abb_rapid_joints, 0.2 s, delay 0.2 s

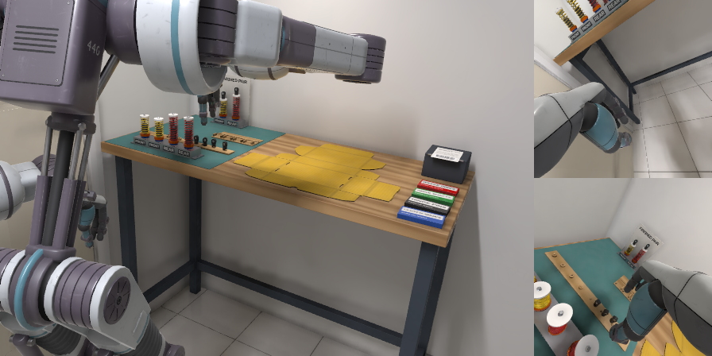R joints 103 40 -90 121 43 -83 83, 660 -35 963, 0 -1 -100, 100 3 0, 53, tips 21 10 153, 21 111 155, 9 54 93. L joints -22 25 -17 141 -16 -58 36, 273 169 688, 0 0 -100, -100 0 0, 20, tips 22 -38 153, 30 -78 154, 6 -78 154. Torso joints 472. Base. Camera -753 -479 1333, 92 16 -36, 19 -98 6
T_ROB_R: MoveAbsJ [102.8,39.7,-89.5,121.3,42.8,-83.4,82.6], vmax, fine, tool0;
T_ROB_R: g_MoveTo 52.6;
T_ROB_R: Set_thumb [21.4,9.6,153.2];
T_ROB_R: Set_index [21.4,110.9,154.8];
T_ROB_R: Set_middle [8.9,54.4,92.7];
T_ROB_L: MoveAbsJ [-22.0,25.3,-16.8,140.6,-16.3,-58.3,35.9], vmax, fine, tool0;
T_ROB_L: g_MoveTo 19.7;
T_ROB_L: Set_thumb [21.5,-38.0,153.3];
T_ROB_L: Set_index [29.7,-77.7,154.4];
T_ROB_L: Set_middle [6.0,-78.4,154.3];
Set_torso [472.2];
Set_base [0.0,0.0,0.0];

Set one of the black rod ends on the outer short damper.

T_ROB_R: MoveAbsJ [101.7,39.8,-89.8,120.4,41.3,-82.3,82.7], vmax, fine, tool0;
T_ROB_R: g_MoveTo 30.1;
T_ROB_R: Set_thumb [21.2,25.7,153.2];
T_ROB_R: Set_index [21.2,93.4,154.8];
T_ROB_R: Set_middle [8.9,54.2,92.3];
T_ROB_L: g_MoveTo 20.2;
T_ROB_L: Set_thumb [21.7,-37.7,153.4];
T_ROB_L: Set_index [29.7,-78.4,154.5];
T_ROB_L: Set_middle [6.0,-78.8,154.4];
Set_base [0.1,0.1,0.0];
